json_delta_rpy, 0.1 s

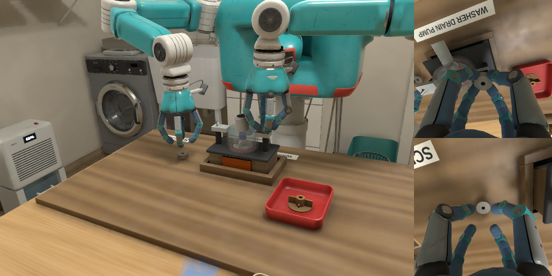R 464 -145 70, 0 -1 -100, 88 48 0, 36, tips 0 -24 123, 25 0 123, 0 25 123, -25 0 123. L 458 68 128, 0 -5 -100, -45 89 -4, 18, tips 0 16 123, 16 0 122, 0 -15 122, -16 0 122. Base. Camera 1098 285 383, -80 -45 -38, -47 88 -7

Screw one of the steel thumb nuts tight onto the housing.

{"left": {"grip": 0.03, "thumb": {"thumb_x": 0.0, "thumb_y": 2.1, "thumb_z": 1.9}, "index": {"index_x": 2.5, "index_y": 0.0, "index_z": 2.1}, "middle": {"middle_x": 0.0, "middle_y": -3.4, "middle_z": 3.1}, "ring": {"ring_x": -2.9, "ring_y": 0.0, "ring_z": 3.2}}}
